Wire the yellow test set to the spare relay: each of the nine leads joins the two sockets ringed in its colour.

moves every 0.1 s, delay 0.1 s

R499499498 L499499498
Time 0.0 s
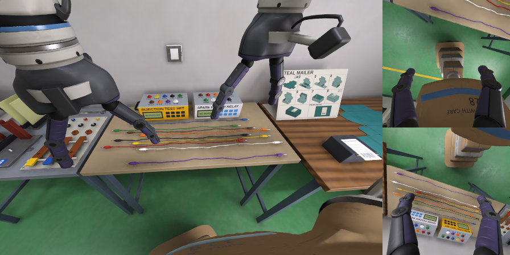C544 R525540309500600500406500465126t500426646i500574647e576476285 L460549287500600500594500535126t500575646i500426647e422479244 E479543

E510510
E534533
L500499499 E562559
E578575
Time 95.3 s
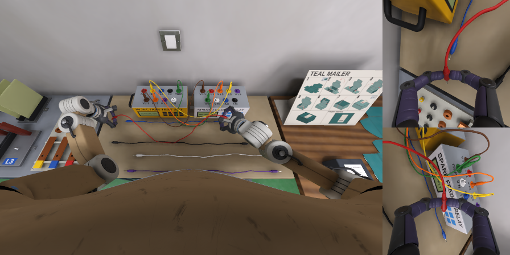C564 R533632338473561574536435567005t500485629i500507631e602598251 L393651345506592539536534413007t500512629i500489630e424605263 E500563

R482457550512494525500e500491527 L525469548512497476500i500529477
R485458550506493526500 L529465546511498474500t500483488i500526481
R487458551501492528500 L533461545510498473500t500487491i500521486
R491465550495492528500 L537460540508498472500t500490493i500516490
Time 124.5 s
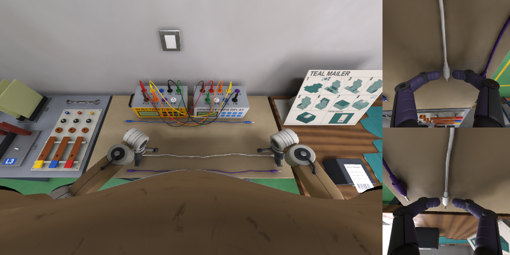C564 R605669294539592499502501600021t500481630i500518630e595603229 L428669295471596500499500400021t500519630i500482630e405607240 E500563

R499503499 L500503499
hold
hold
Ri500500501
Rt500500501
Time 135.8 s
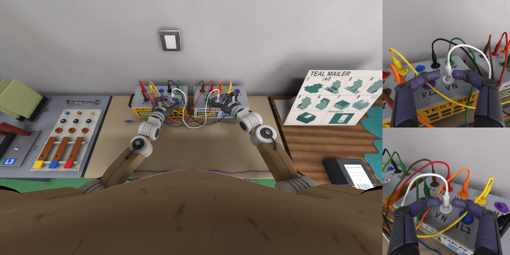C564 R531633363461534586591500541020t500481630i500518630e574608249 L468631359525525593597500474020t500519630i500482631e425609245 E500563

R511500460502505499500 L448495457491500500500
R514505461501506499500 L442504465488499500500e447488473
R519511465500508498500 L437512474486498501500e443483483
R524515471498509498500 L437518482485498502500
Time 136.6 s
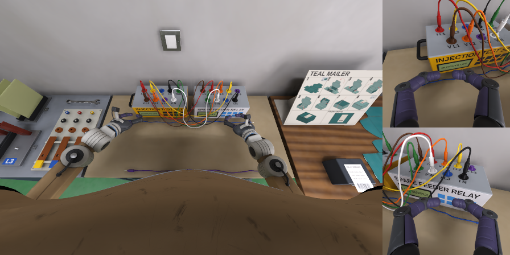C564 R552643340482542589598498521020t500481630i500518630e576607222 L421642341518557580598495481020t500519630i500482631e389599230 E500563

R557529515481512499500 L459531519488491504500
R555528522480512499500 L469529521491490504500
R544523521482510499500e513500541 L482524517494491503500
R530516515486507499500 L491517512496493503500
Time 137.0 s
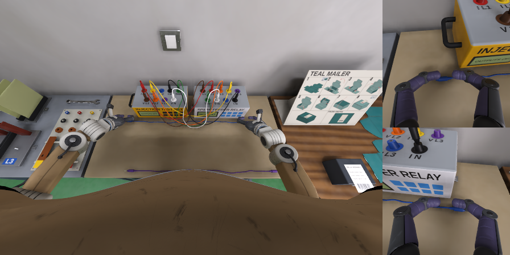C564 R574656346496563577600500505020t500481630i500518630e581608231 L404656348505570572600498495020t500519630i500482631e387598240 E500563

R516509507491504499500 L497511505498496502500
R506504503495502500500 L499506502499498501500
R501501500
hold
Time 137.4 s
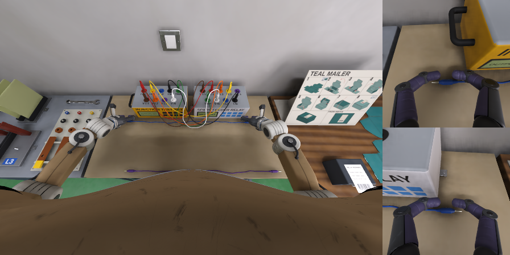C564 R580660349500571570600500500020t500481630i500518630e583607240 L402660350500572570600500500020t500519630i500482631e390600245 E500563

hold
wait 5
L500501499
L500504500
L499510500
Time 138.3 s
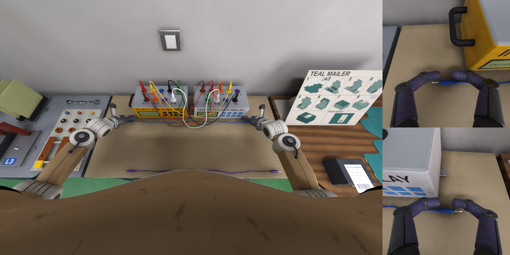C564 R580660349500572570600500500020t500481630i500518630e584607241 L402661351500572570600500500020t500519630i500482631e391600245 E500563

L499515500500499500500
L500516499
L501512499e503501505
L500506498
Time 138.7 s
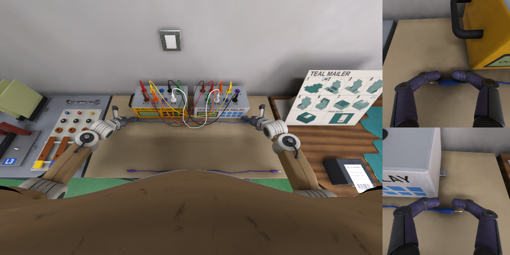C564 R580660349500572570600500500020t500481630i500518630e584607241 L402666351500572570600500500020t500519630i500482631e393601247 E500563

L499502498
L500500497
L501499494
L501499489
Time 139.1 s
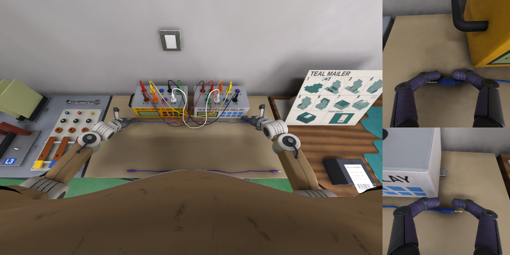C564 R580660349500572570600500500020t500481630i500518630e584607241 L402669351500572570600500501020t500519630i500482631e393601247 E500563

L500499485
L500499483
L500499484
L500499487
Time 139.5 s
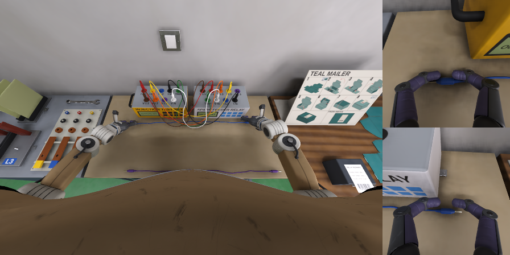C564 R580660349500572570600500500020t500481630i500518630e584607241 L402669345500572570600500501020t500519630i500482631e392601242 E500563

L500498491
hold
hold
hold
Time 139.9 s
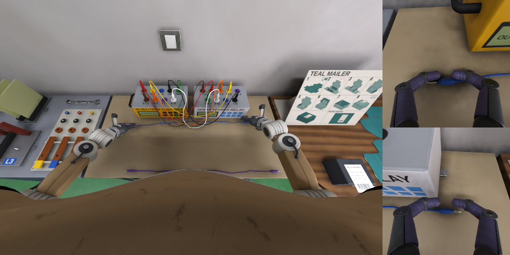C564 R580660349500572570600500500020t500481630i500518630e584607241 L402669342500572570600500501020t500519630i500482631e391601239 E500563

R500501500
R501505501
R501511502
R501516501
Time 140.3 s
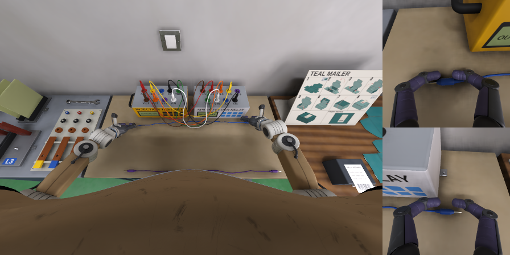C564 R580661349500572570600500500020t500481630i500518630e583607242 L402669342500572570600500501020t500519630i500482631e391601239 E500563

R500516500
R500512499
R501507499
R501503499500501500500
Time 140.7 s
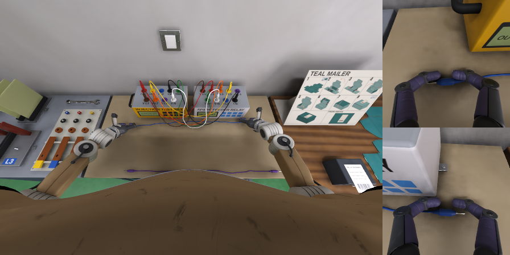C564 R580668350500572570600500500020t500481630i500518630e582607243 L402669342500572570600500501020t500519630i500482631e391601239 E500563

R500500497
R500499494
R500499489
R501499485
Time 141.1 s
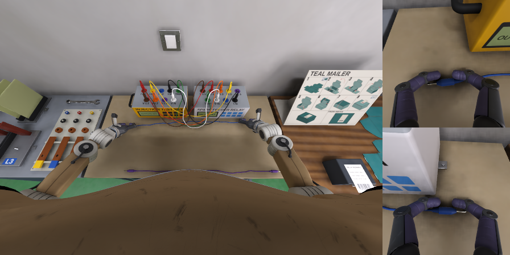C564 R580669349501572570600500499020t500481630i500518630e582607243 L402669342500572570600500501020t500519630i500482631e391601239 E500563

R501499482
R500499481
R500499482
R500499483
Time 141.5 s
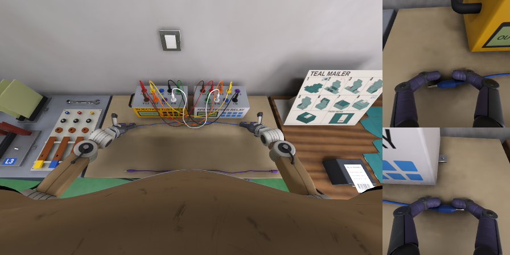C564 R580669343501572570600500499020t500481630i500518630e582608237 L402669342500572570600500501020t500519630i500482631e391601239 E500563

R500499488e504498490
R500499491
hold
hold
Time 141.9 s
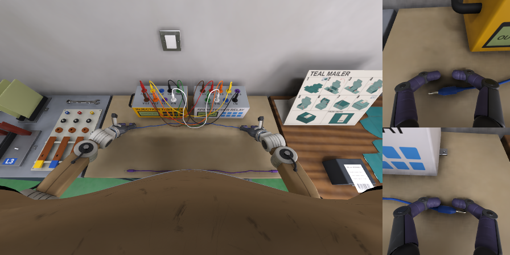C564 R580669338501572570600500499020t500481630i500518630e583607232 L402669342500572570600500501020t500519630i500482631e391601239 E500563

hold
hold
hold
R500495499500499498500 L501495499500501502500
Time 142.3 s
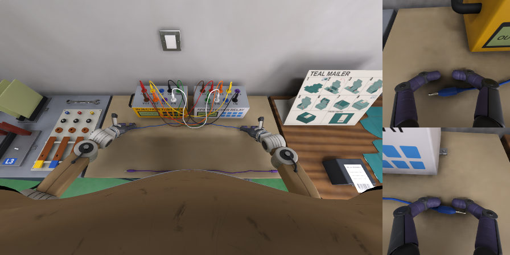C564 R580669337501572570600500499020t500481630i500518630e583607231 L402669342500572570600500501020t500519630i500482631e391601239 E500563

R500490499500497495500 L501491498501502505500
R500487498499495490500 L500488498500506512500
R500486498498493485500 L500486497500509518500
R500487498496491482500 L500486498498511523500e493495505
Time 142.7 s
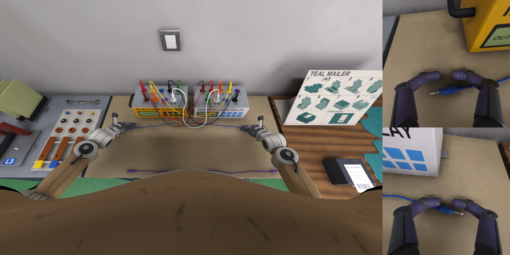C564 R580666337503572569600493503020t500481630i500518630e584607231 L402666342497571570600508497020t500519630i500482631e390600239 E500563

R500487498493490481500 L501488497496512526500e494496509
R500489497491489480500 L502490498493512527500e496497514
R500491497490489480500 L501492497491511527500e498498518
R499492498488488481500 L501492497489511526500e499497523
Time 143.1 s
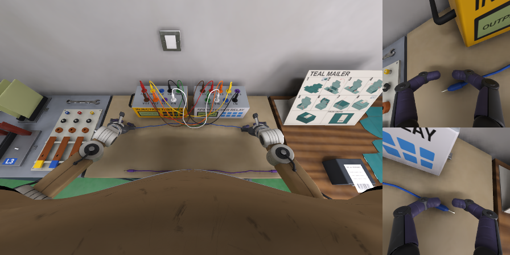C564 R580661336514576564593468518020t500481630i500518630e587606234 L402662341483572567589541479020t500519630i500482631e387598242 E500563

R499493498485487482500 L501493497486511525500e500495527
R499494498483487482500 L501494497483511524500
R500495497482486483500 L501495498481510522500
R500496498480485485500 L502496498479510520500
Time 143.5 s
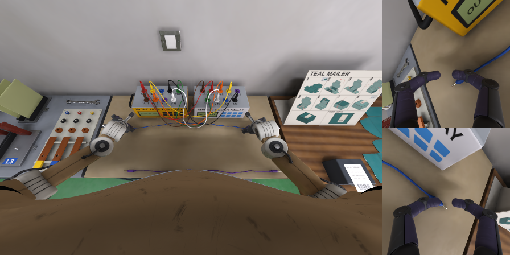C564 R580659335524582552577451542020t500481630i500518630e593604244 L402660340467575558565562457020t500519630i500482631e387597252 E500563

R500497498479485487500 L502496498478511517500
R499497498478484488500 L501497498476511515500
R499498498478483489500 L501497498475512512500
R499499498477482491500 L501498499474513510500
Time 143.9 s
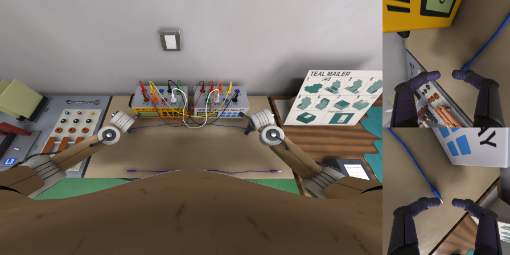C564 R580659334532589533554454570020t500481630i500518630e592602254 L402659339455580540540558429020t500519630i500482631e391596261 E500563

R499500499477481493500 L501500499473513508500
R499501499478481494500 L501501499474514505500
R500502499479481495500 L501502499474515503500
R500504499481482496500 L501503499476515502500
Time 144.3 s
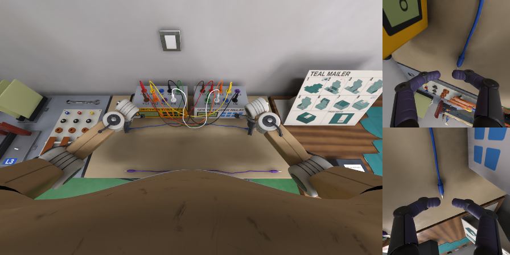C564 R580659333536592513527476593020t500481630i500518630e585602262 L402659338450585518519531407020t500519630i500482631e401598267 E500563

R499505499483483498500 L501504499479513501500
R500504499488488499500 L500504499486509499500
R500503499494493500500 L500502499493505499500
L500501498497502500500
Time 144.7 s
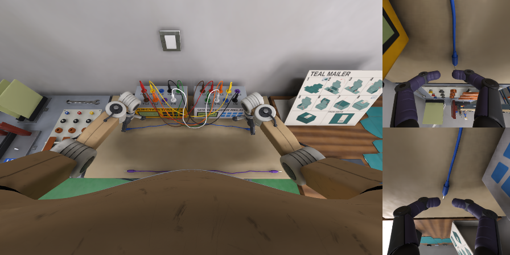C564 R580662333538592500504499600020t500481630i500518630e580601268 L402662337451587502500502400020t500519630i500482631e408597273 E500563

L500499499499501500500
hold
R500499499
hold
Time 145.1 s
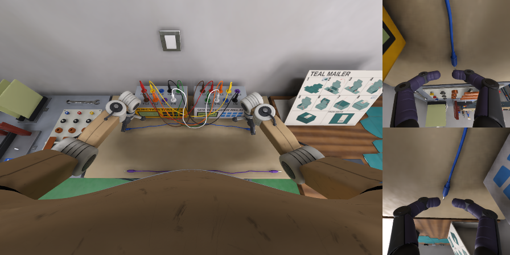C564 R580662333538592499502500600020t500481630i500518630e580601269 L402662337452587500498499400020t500519630i500482631e409597274 E500563

hold
R499500499500503499500 L501498494501498500500
R499502499500507499500 L501499490501495500500
R498506499500512499500 L501505489501492501500
R498510499500514500500 L501511490500491501500
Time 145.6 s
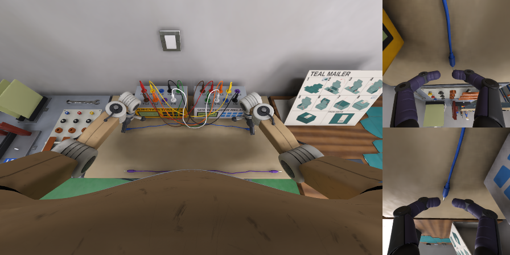C564 R580663333539592497507500600020t500481630i500518630e579600270 L402662336452588500501500400020t500519630i500482631e408597273 E500563

R499514500500510500500 L501516493500493501500
R500515500 L501517496
R500511499 L500512497
R500505498 L500505498
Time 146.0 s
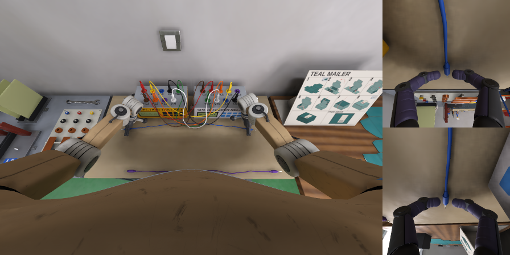C564 R579669333538592492520501598020t500481630i500518630e575599274 L403668333451587495511500401020t500519630i500482631e411597274 E500563

hold
hold
hold
Rt500504500i500496500 Lt500496500i500505500
R500500499 L500500499
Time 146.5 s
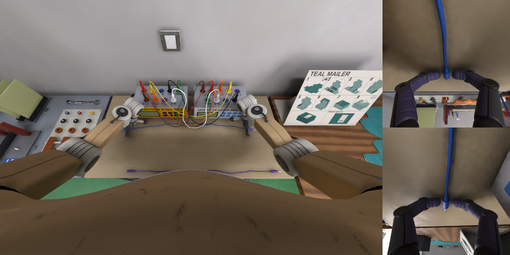C564 R579670333538592492520500598020t500482630i500518630e575599274 L402670333451587495511500401020t500519630i500482630e411597274 E500563

Ri500496500
Rt500503501i500496501 Lt500497500i500505500
Ri500496501
Rt500503501i500496501 Lt500497501i500504501
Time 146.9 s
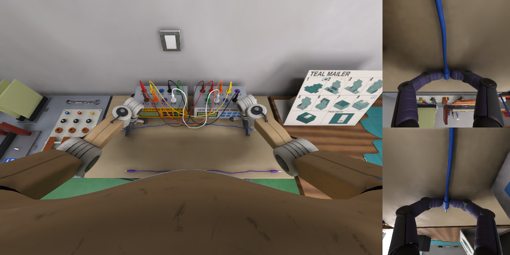C564 R579670333538592492520500598012t500486629i500514630e575599274 L403670333451587495511501401011t500515629i500487630e411597274 E500563

Rt500502498i500495497 Lt500495497i500510494
Rt500509493i500483489 Lt500488491i500521485
Rt500516487i500474479 Lt500482486i500528476
Li500527478
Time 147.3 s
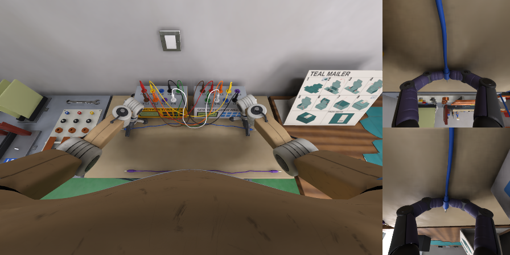C564 R579670333538592492520500598007t500487629i500511629e575598274 L403670333451587495511501401007t500513629i500489630e411597274 E500563

Rt500516489i500475481 Lt500481487i500529478
Rt500513492i500479485
Rt500509494i500483489
Rt500506496i500488493
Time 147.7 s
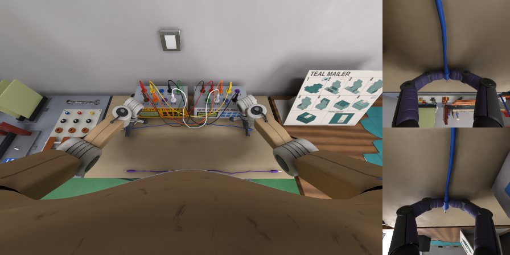C564 R579671333538592492520500598007t500488628i500511629e575599274 L403670333451587495511501401007t500513629i500489630e411597274 E500563

hold
hold
R500498499 L500498499
R499495499501501500500 L501496499501500499500
R497490499507502503500 L503491499506499498500t500482487i500527478
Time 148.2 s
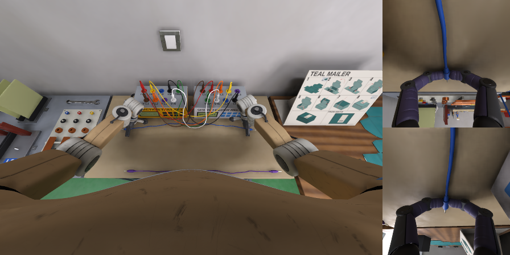C564 R579671333538592492520500598007t500487628i500511629e575598274 L403670333451587495511501401007t500513629i500489630e411597274 E500563

R495484498514504506500 L504485499511498497500t500486490i500523483
R492478498520506509500t500507496i500487492 L505480500517498495500t500489493i500518488
R490473499525507511500t500509494i500484489 L507476502520498493500t500492495i500515491
R488470501527507512500t500511493i500481487 L509474504522498492500t500489493i500517488
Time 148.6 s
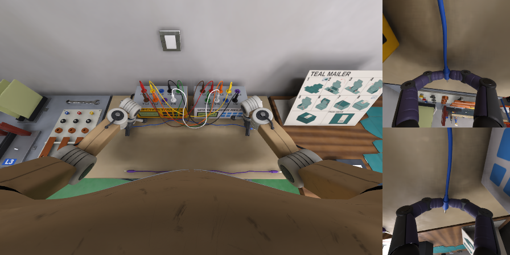C564 R577666333533594503524489596007t500487628i500511629e579603264 L404666333454589504512511401007t500513629i500489630e406600267 E500563

R487469502527506513500t500513492i500478485 L510473506522498492500t500487492i500520486
R485468503528505513500t500515490i500476482 L511472507522499491500t500485490i500523483
R485467504528504513500t500517488i500474479 L512471508522500490500t500484488i500525480
R484465505528502514500 L513469509522500489500t500482487i500527477
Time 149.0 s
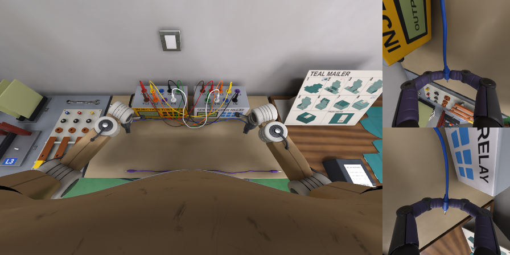C564 R571653335517590540539457582006t500488628i500510629e585606248 L409654337465588534519541411007t500513629i500489630e398601257 E500563

R483464506528501514500t500519488i500472479e508500468 L514467511523501488500t500481486i500529476
R481463508528499514500e507498471 L516465513522503487500t500480486
R480460510528498515500e506498474 L519462516523504486500e487496487
R480457512527495515500 L521460518522505485500e496500488
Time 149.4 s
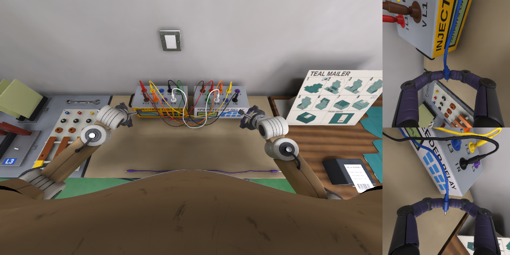C564 R565640338504574567549440563006t500489628i500511629e588606235 L414643342478579557525561425007t500513629i500489630e390599250 E500563

R479454514526492516500 L523456522521506482500i500530475e503504489
R478453517522488517500i500471477 L526453526519508479500e509505497
R478452520518485518500 L529451530516509477500e508503510
R478455524510481519500 L532453534511509474500e508498527
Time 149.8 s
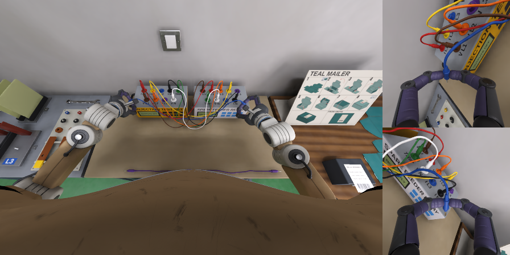C564 R555619346481540589560432543006t500489629i500511630e592604231 L425623353503559581539574445007t500512630i500489631e391600247 E500563

R480460525502479519500 L533457535505509473500
R485469525494478519500 L533465535499509472500
R489479523487479518500 L530474533495507473500
R493491521481482517500 L527485530490505474500
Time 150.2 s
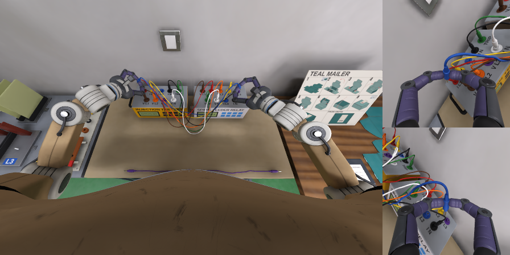C564 R545603355449526582563446556006t500489629i500511630e604598248 L438606367531545584558561446007t500512630i500489631e394598260 E500563

R495502518478484515500 L523496526487503477500
R496515517476486515500 L521509524485501478500
R497526515476488513500 L519523522484499479500
R497539511482492509500 L516538517484497482500
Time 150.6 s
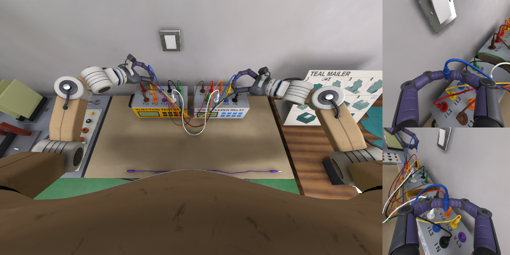C564 R542604363426532559556480580006t500489629i500511630e607588268 L449604378550544575571529436007t500512630i500489631e401594275 E500563

R498545507490496504500 L511546511486497486500
R498538503495498501500t500517489i500473479 L506539505491498492500
R499523500t500517488i500472478 L501524501496499497500
R499511499t500518487i500471476 L500512499
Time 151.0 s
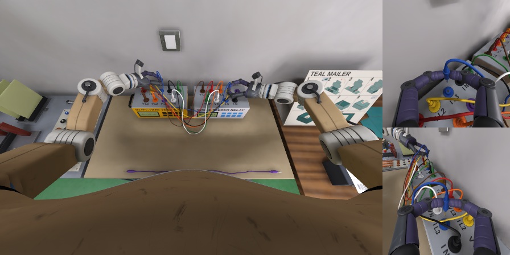C564 R540621366418534547550500587006t500489629i500511630e600585279 L454621384557546568576501435007t500512630i500489631e408592281 E500563

R499505498t500515490i500475481 L500505498t500482488i500527480
R500501499t500512493i500479486 Lt500486491i500523485
Rt500508495i500484490 L499499499t500489494i500518490
Rt500508496i500485491 L499499499t500490494i500517490
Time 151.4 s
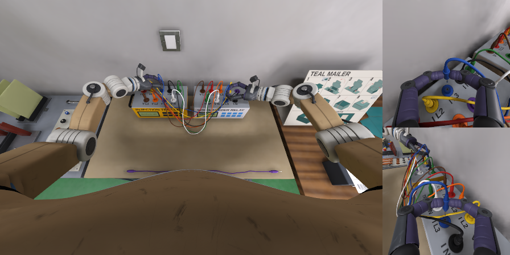C564 R540625366419535547550500587006t500489629i500511630e599584280 L455625384557547568576500435007t500512630i500489631e409592281 E500563

hold
hold
hold
hold
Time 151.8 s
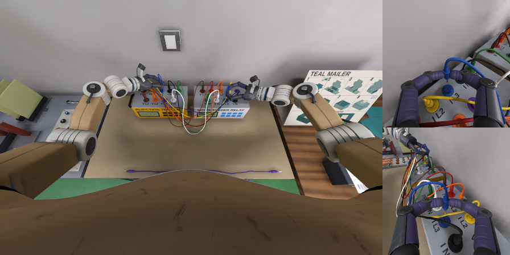C564 R540625366419535547550500587006t500488630i500511630e599584280 L455625384557547568576500435007t500513630i500489631e409592281 E500563

R499498498 L499499498
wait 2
L500498498
hold
R500499497 L499499497
R501504496 L497505495
R502509496 L495510493
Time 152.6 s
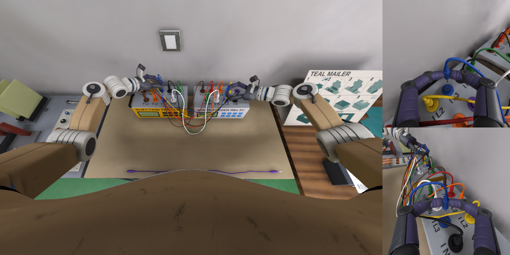C564 R540625366419535547550500587006t500488630i500511630e599585280 L454625384557547568576500435007t500513630i500489631e409592281 E500563

R501511497 L496512494
R501510498 L498510497
R500508498 L500508498
R499506498 L500506499
